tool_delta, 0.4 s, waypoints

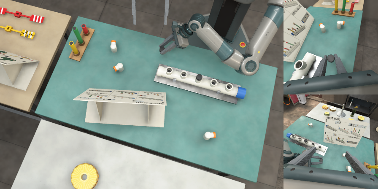R -4 1123 737, -3 79 -61, -100 0 5, 128. L 61 1396 741, -61 79 -11, -18 0 98, 31. Base. Camera 1476, -4 94 33, 100 4 0

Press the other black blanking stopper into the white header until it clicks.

R501499500 L533417450499500500488 B500500500
